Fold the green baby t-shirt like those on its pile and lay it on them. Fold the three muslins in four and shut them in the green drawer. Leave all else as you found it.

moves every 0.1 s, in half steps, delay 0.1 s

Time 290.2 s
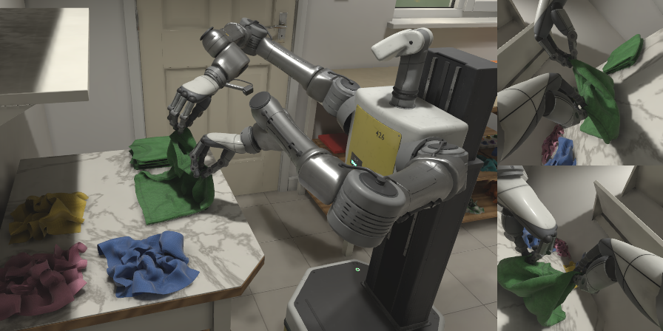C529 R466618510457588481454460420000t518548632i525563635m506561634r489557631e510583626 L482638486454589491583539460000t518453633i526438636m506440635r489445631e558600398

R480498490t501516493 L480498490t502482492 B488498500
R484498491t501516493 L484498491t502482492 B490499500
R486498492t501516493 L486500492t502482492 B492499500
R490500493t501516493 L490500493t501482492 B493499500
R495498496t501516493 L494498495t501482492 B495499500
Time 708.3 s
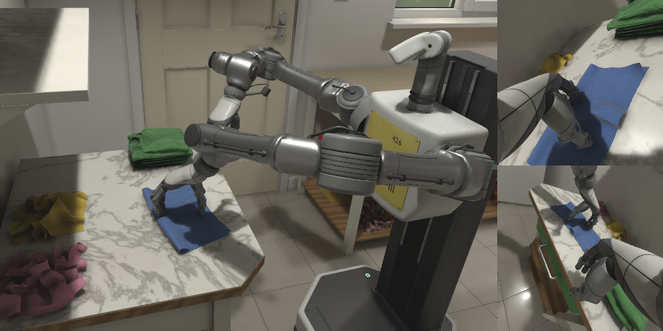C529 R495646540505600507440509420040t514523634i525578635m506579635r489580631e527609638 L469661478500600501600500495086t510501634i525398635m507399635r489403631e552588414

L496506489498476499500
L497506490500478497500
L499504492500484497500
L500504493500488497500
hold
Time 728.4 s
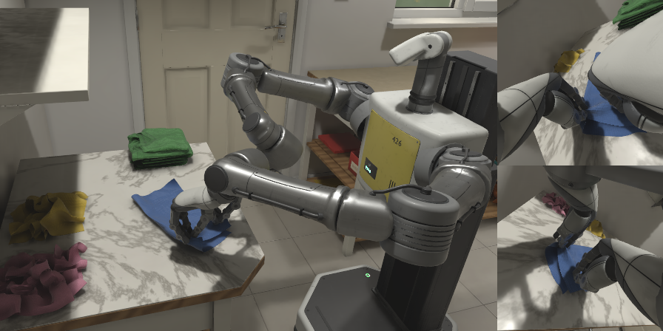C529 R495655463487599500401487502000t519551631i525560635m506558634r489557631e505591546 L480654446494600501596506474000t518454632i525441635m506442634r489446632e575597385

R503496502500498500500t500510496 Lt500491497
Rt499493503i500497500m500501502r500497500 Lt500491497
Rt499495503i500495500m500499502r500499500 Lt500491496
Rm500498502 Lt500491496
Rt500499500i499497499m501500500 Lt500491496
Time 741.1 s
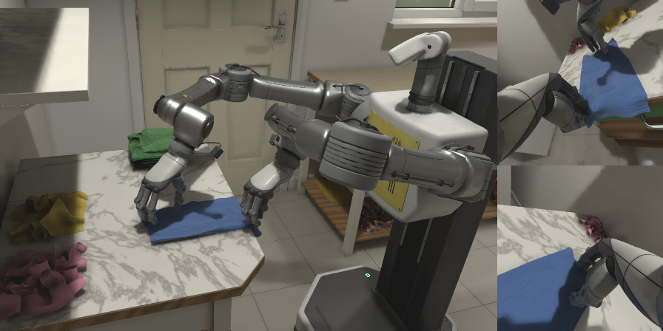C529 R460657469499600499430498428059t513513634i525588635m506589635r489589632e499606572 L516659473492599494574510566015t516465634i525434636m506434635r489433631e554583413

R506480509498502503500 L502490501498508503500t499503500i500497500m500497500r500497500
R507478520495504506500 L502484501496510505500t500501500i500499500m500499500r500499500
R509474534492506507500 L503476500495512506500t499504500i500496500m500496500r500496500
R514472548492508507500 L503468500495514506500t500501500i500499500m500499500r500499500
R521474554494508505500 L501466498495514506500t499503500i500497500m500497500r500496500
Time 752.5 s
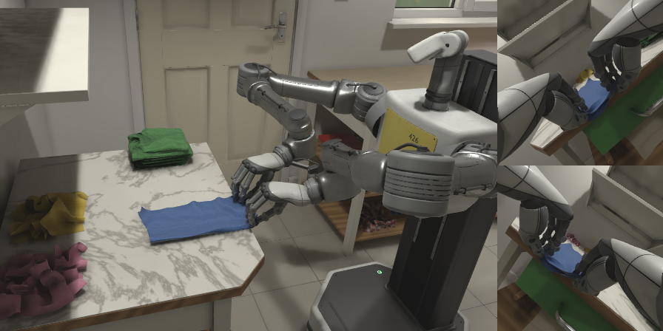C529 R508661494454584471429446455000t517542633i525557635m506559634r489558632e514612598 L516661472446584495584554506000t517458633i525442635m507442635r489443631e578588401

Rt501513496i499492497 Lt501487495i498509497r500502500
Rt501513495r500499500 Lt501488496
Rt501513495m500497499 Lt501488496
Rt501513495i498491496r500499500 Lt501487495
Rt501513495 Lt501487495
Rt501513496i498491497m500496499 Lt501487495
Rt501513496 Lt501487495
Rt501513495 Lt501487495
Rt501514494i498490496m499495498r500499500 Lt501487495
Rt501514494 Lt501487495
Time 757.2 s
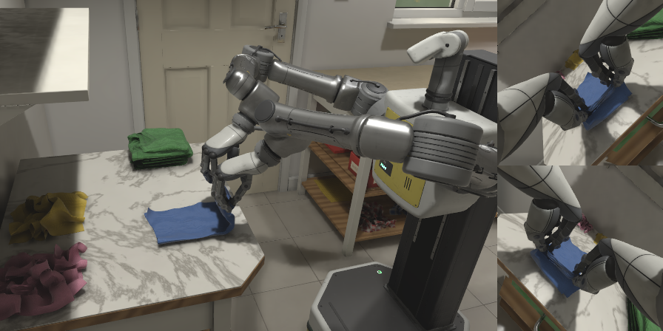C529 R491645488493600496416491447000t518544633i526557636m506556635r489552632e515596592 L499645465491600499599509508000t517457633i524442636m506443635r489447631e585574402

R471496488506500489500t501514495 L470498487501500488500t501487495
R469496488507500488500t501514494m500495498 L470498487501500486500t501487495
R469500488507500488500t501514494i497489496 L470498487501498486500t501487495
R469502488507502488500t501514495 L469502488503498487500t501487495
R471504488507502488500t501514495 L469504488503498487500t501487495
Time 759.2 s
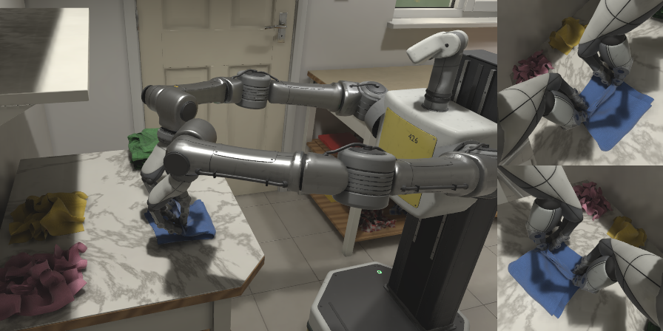C529 R463653477532594510421532447000t518544634i525557636m507555636r489552632e513606560 L471653454532594511594468505000t518456633i524441636m506443635r489447631e562597419

R497502500t502516494 L498500499t501488495i499511496
Rt502516494 L503498500498498499500t501488496
Rt502516494 L502498501t501488496
Rt502516494 Lt501488496
Rt502516494 Lt501488496r500501500
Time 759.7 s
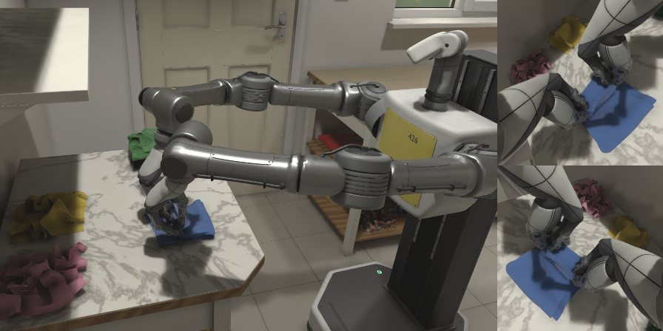C529 R462654477533594510421533448000t518544634i525557636m507555636r489552632e514607557 L470653453532594512594467505000t518456633i526442636m506443635r489447631e560598421

Rt502516494 Lt501488495m500505498
Rt502516494 Lt501488495
R503496502t502516494 L504498501t501488495
Rt502516494 Lt501487496
Rt502516494 Lt501487496
Rt502516494 Lt501487496
Rt502516494 Lt501487495i497512496
R502498501t502516494 L502500501496500499500t501487495m500506498
R496504499502502501500t502516494 L496504499t501487495
R490510497t502516494 L488510499494500498500t501486495
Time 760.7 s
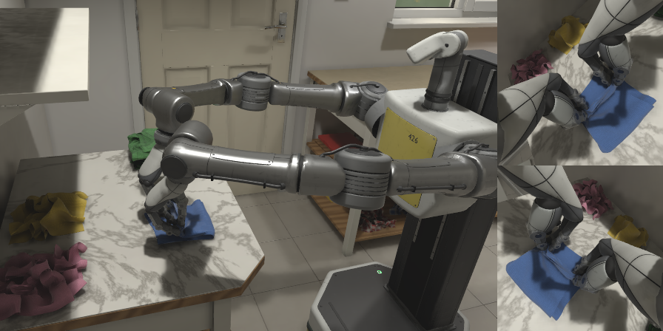C529 R462653477533594510421533448000t518544634i525557636m507555636r489552632e514607557 L470654453532594511594467505000t518456633i525442636m506443635r489448631e560598421

R484514495t502516494 L484516495t501486495
R482516494t502516494 L484516495t501486495i497512495
R483514492t502516494 L482516494t501485495m499506497
R484512495505502504500t502516494 L482514494t501485495
R485510496505502506500t502516494 L486510495495498504500t501486494
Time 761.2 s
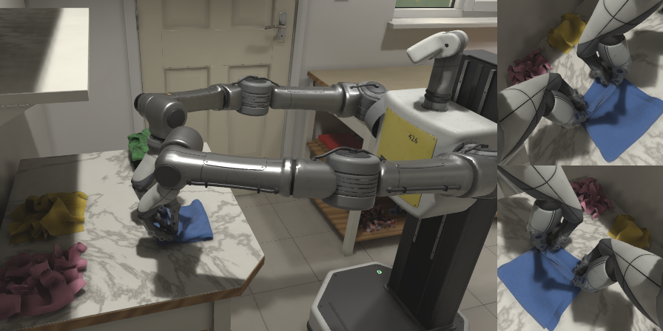C529 R458657476533594509421533448000t518544634i525556636m507555636r489552632e515609552 L466657452533594511594467505000t518456633i525442636m506443636r489448631e557602426

R490506497503502510500t502516494 L491506496492498507500t501486494i498513495
R497502498501502511500t502516494 L496502499491498508500t501486494
R500500500500502513500t502516494m499494497 L500500503491500508500t501486495
R503500500500500513500t501511496i498491497m499497498r500502500 L500500503491500511500t501490497i498509497m501503498r500498500
R502500497501500516500t500505499i499496498m499499499r500504500 L499500504490498513500t500497499i499503498m501500499r500494500
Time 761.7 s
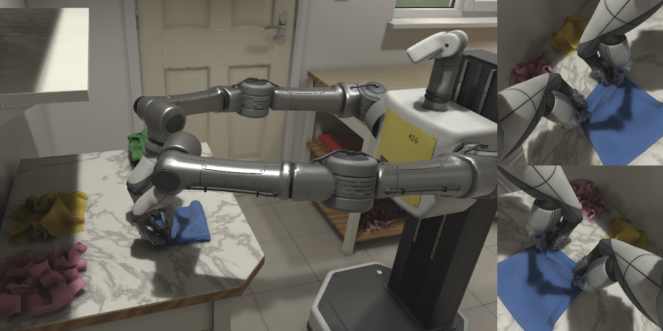C529 R455659475527596508419527448000t518544634i525556636m507555636r489552632e514610553 L463659451527596509596472505000t518456633i525442636m506444636r489448631e557603425

R501500496501502516500t499496500i500504499m500505499r500510500 L498500503490498513500t499505501i500495500m501494500r500492500
R499500494501502516500t500499500i500501499m500502500r500505500 L496500502490498513500t500503501i500499499m500498500
R496500495499502517500t499496500i499504499m500505500r500506500 L494500501489498514500t499506501i500496499m500495500r500493500
R495498494500502520500i499502499m500502500r500502500 L493498502488498516500i500499500m500498500r500497500
R493498492500502520500t499494500i499506499m500505500r500505500 L490496503488498516500t499507500i500495500m500495500r500495500
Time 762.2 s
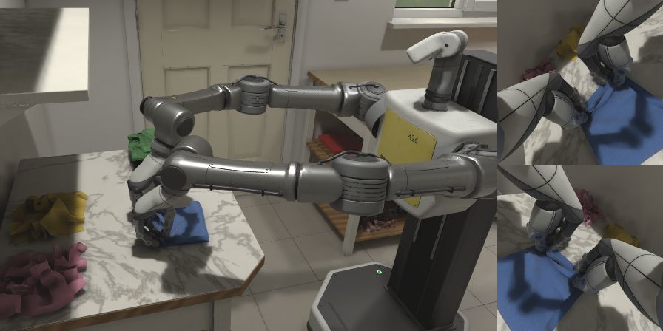C529 R453660474515599503417514446001t517542634i525559636m506559635r489560632e513610559 L461660451514599506599485506004t517460634i525439635m507439636r489439631e560601420

R490496493500502520500t499493500i500507500m500507500r500507500 L489496501489498517500t499507500i500493500m500493500r500493500e498484509
R490498493500504520500t499492500i501508501m500509500r500508500 L487498500489496517500i500493500r500493500e501484508
R489496494498504519500m500506500 L488496499489496517500r500495500
R488496493498504516500 L486494499492496514500t500502500
R485496493500504513500i500501500 L482496497491496511500
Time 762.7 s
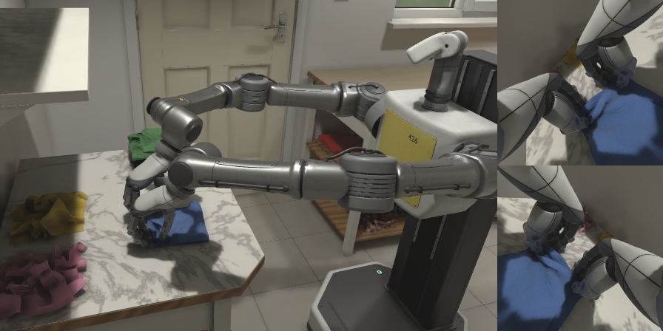C529 R449659472498600497416497446021t515532634i525569636m506569635r489569631e512610565 L456659450497600501600503506022t515468634i525431635m507431635r489430631e563597417

R483496492500504510500 L481496495494498508500
R483496492 L482494494495498506500
R485492493501504506500 L486490495t500499500
R488486496501502506500t500499500i500501500m500502500r500502500 L490486497496496505500t500500499i500499500m500498500r500499500
R492474497501502506500 L492476501t500501500
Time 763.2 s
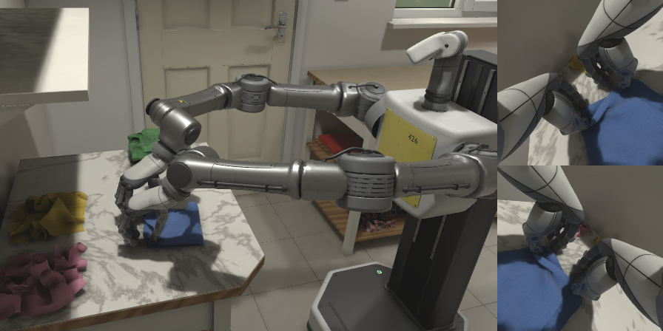C529 R444658470492600494416490447022t515531634i525570635m506570635r489570632e513610563 L451658448491600499599509506023t515469634i525430636m507431635r489430631e562598418

R498466499501502506500i500501500 L496466502496498505500t500501500i500499500r500499500
R506456499499502504500t499497500i500503500m500503500r500503500 L502456504496498505500t499503500i500497500m500497500r500497500
R512450501498502506500t500498500i500502500m500501500r500501500 L509450504496498505500t500501500i500498500m500499500r500498500
R518448503t499496500i500505500m500504500r500504500 L515450507498498503500t499504500i500495500m500496500r500495500
R520456503501502506500t499496500r500504500 L518456509498498503500m500496500
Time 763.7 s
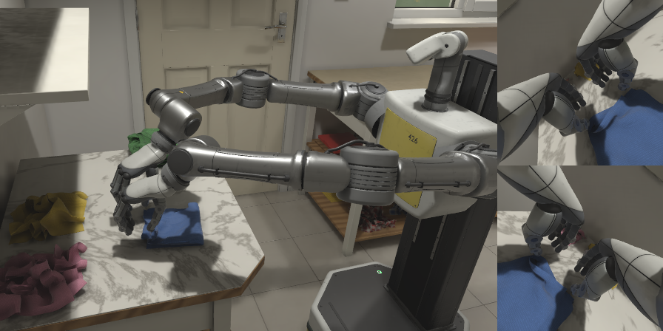C529 R443650470489599492417486447028t515529634i525572635m506573635r489573632e513606564 L451650448487599498599513506028t515471634i525428636m507427636r489427631e563594418

R513472503m500503500 L515474507
L508488503499496502500
Lt500501500
hold
B499500500
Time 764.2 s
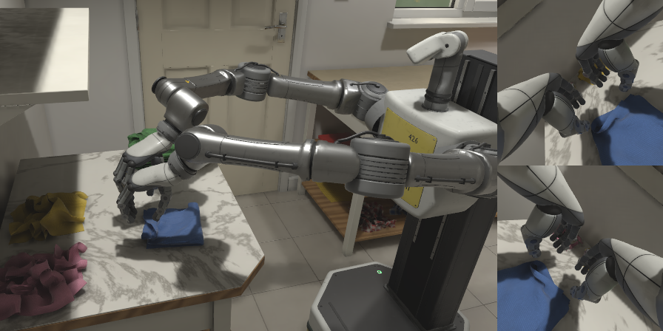C529 R446644470486599491417484446035t514525634i525576635m506576635r489577632e513603566 L453644449484599499599516507035t514474634i525424636m507423636r488423631e566590416

B491497500
B476492500
B462488500
B455486500
B457487501
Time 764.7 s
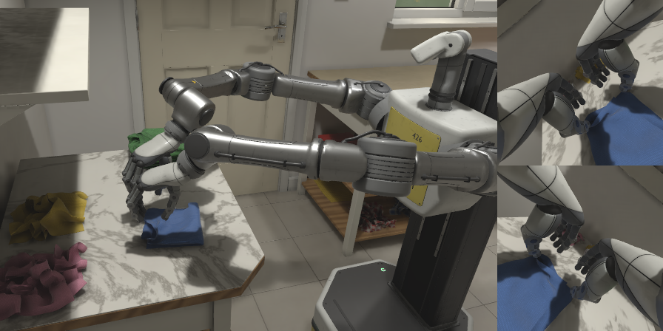C529 R452645475487599492417484446035t514525634i525576635m506576635r489577632e520602572 L460645454485599499599515507035t514475634i525424636m507423636r488423631e573589421

B468490501
R495510496503504500500 B485495500
R494510495
hold
hold
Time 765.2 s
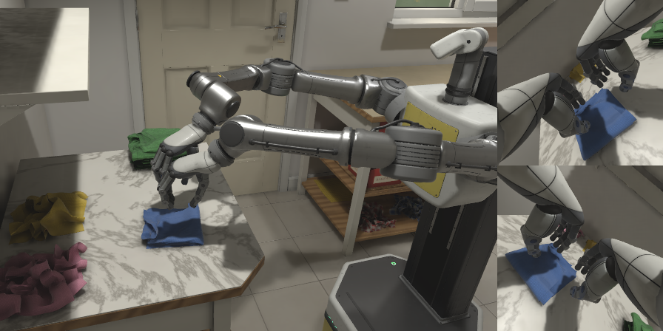C529 R464644484486599491417484447035t514525634i525576635m506576635r489577632e531603579 L472644463484599499599516507035t514475634i525424636m507423636r488423631e584590430

hold
hold
hold
hold
R510498507499502502500 L504498498500500500500
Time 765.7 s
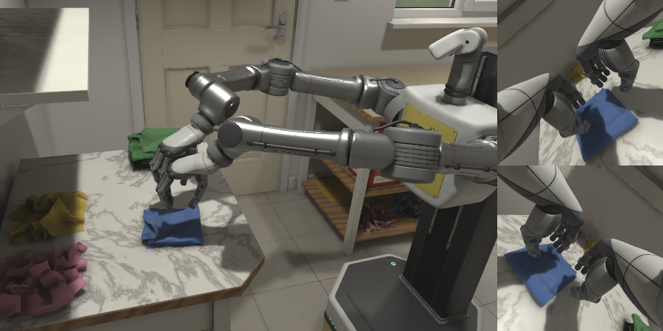C529 R464644484486599491417484447035t514525634i525576635m506576635r489577632e531603580 L471644462484599499599516507035t514475634i525424636m507423636r488423631e584590429

R519494517 L508496499
R534494534499506504500 L515494497
R550496543498508506500 L521492496
R561496555497510508500 L524492491
R567494557497512508500 L524494491
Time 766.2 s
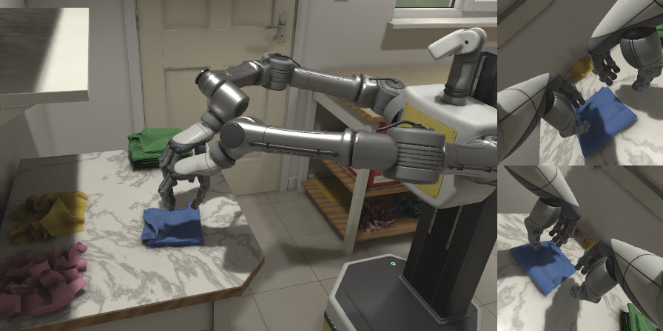C529 R472643490482598489416479451035t514525634i525576635m506576635r489577632e532598593 L474644461484599499598516507035t514475634i525424636m507423636r488423631e587588426

R570496556496512509500 L524496491
R570498553496512509500 L523496493
R568498549497512508500 L523496493
R567500544497512508500i500501500m500501500 L522496491t500501500i500499500m500499500r500499500
R571506539497510508500 L520498493
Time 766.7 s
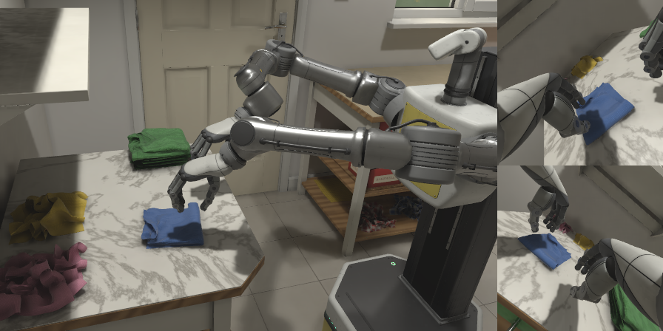C529 R487643503473596487413470460035t514525634i525576635m506576635r489577632e534594606 L479643459484599499598516507035t514475634i525424636m507423636r488423631e590586423

R576514538498508509500t500499500r500501500 L519500495i500499500r500499500
R576524538498506509500 L519500495t500501500i500499500m500499500r500499500
R575534537497506510500t500499500i500501500m500501500r500501500 L521502496499500502500t500501500i500499500r500499500
R568542532497506510500t500499500 L519502495t500502500i500498500m500499500r500498500
R559546525498506509500t500499500r500501500 L516502495i500499500r500499500
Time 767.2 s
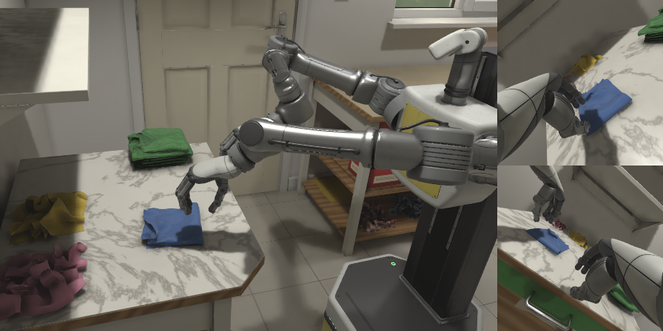C529 R505648513464592486414461467037t514524634i525577636m506577635r489578632e536594614 L484643457484599499598517507038t514476634i525422636m507422636r488422631e594584419

R542548517498506509500t500499500i500501500m500501500 L512504497502498501500t500502500i500498500m499499500r500499500
R527546511498506509500 L512504497i500499500r500499500
R516544505 L514502498m500499500
R510544503499502504500 L513500500
R509548502499500504500 L510502500
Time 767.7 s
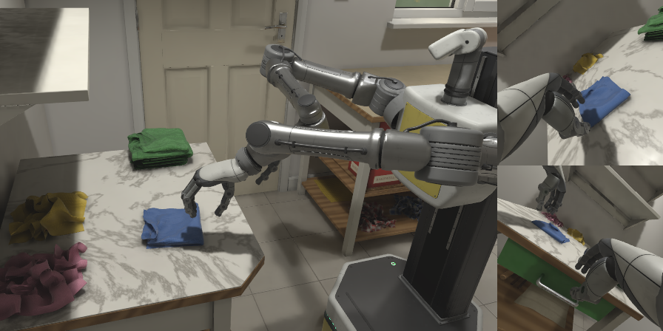C529 R514659517456589485416454473039t514523634i525579636m507579635r489579632e534601612 L487645456482598499598518508041t514478634i525420636m506421636r488420631e596583417

R506548502499500504500 L510502500
R506546502499500504500 L508502499
R504538501 L508500499
R503528500 L506500499
R502516501499500502500 L504500501
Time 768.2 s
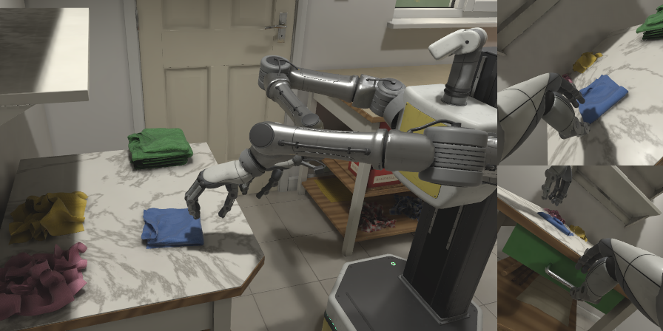C529 R515671518453587485417451473039t514523634i525579636m507579635r489579632e532610609 L489645456483598499598517508042t514478634i525420636m507420636r488420631e597583416

R502508501
hold
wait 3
Ri500499500m500499500
R498502499500500503500
R496506499498500506500
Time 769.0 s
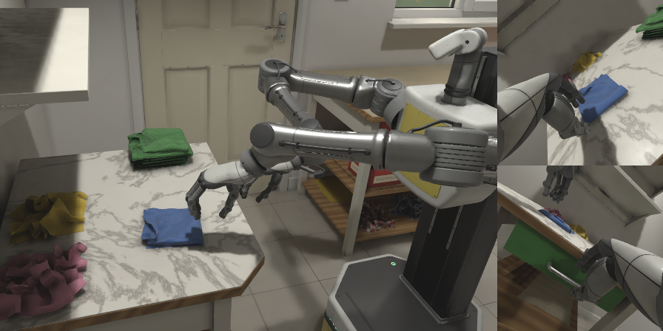C529 R515674518452587484418450473039t514523634i525579636m507579635r489579632e532612609 L489646456483598499598517508042t514478634i525420636m507420636r488420631e597583416

R498510496497500508500t500502500i500498500m500498500r500498500e497508488
R505514486496498505500t500505499e495470461
R508516483496498505500t500502500e496426424
R502512491498498509500e503400407
R488502509500502510500e515392405
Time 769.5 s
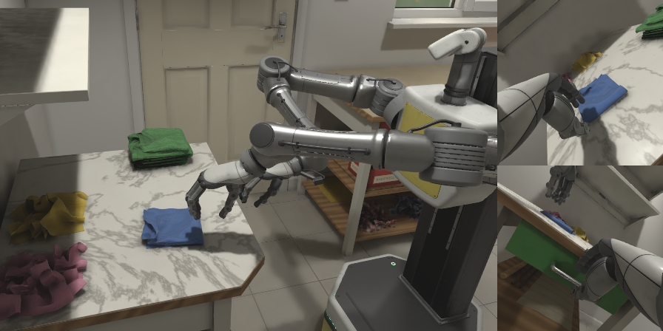C529 R515677515449584481420446474034t515526634i525576636m506576635r489577632e531606601 L489646456483598499598517508042t514478634i525420636m507420636r488420631e597583416

R487502510498502509500e519412409
R492506504500502507500e521436403
R496510499500502507500e521456403
R493504500498502509500i500499500m500499500r500499500e526462407
R492502501498502509500t500503500i500498500r500498500e524474420
